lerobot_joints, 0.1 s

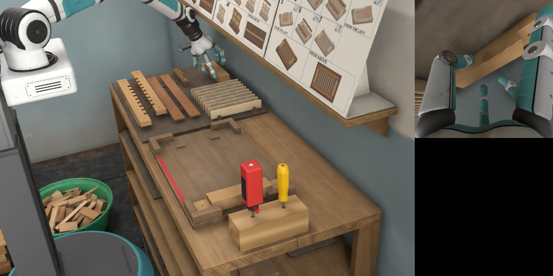R joints -32 76 51 -24 33 49, 761 373 68, 43 0 -90, 90 1 43, 62, tips 0 -39 146, 110 -36 131, 23 32 147, -23 32 147, -113 -36 129. Torso joints 752. Base. Camera 96 -1531 882, 26 82 -50, 94 -35 -8
{"j1.pos": -32.0, "j2.pos": 75.6, "j3.pos": 51.3, "j4.pos": -23.8, "j5.pos": 33.2, "j6.pos": 48.8, "grip.pos": 39, "thumb_x.pos": 0.0, "thumb_y.pos": -38.9, "thumb_z.pos": 146.3, "index_x.pos": 110.4, "index_y.pos": -35.8, "index_z.pos": 131.4, "middle_x.pos": 23.0, "middle_y.pos": 31.5, "middle_z.pos": 146.6, "ring_x.pos": -23.1, "ring_y.pos": 31.7, "ring_z.pos": 146.7, "little_x.pos": -112.9, "little_y.pos": -36.4, "little_z.pos": 128.9, "t1.pos": 752.0, "forward.pos": 0.0, "left.pos": 0.0, "turn_left.pos": 0.0}

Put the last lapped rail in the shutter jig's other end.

{"j1.pos": -31.5, "j2.pos": 79.9, "j3.pos": 46.0, "j4.pos": -23.0, "j5.pos": 34.0, "j6.pos": 47.5, "grip.pos": 39, "thumb_x.pos": 0.0, "thumb_y.pos": -38.7, "thumb_z.pos": 146.5, "index_x.pos": 113.8, "index_y.pos": -36.8, "index_z.pos": 128.0, "middle_x.pos": 22.9, "middle_y.pos": 31.3, "middle_z.pos": 146.4, "ring_x.pos": -22.8, "ring_y.pos": 31.3, "ring_z.pos": 146.8, "little_x.pos": -112.3, "little_y.pos": -36.9, "little_z.pos": 129.6, "t1.pos": 752.1, "forward.pos": 0.0, "left.pos": 0.0, "turn_left.pos": 0.0}
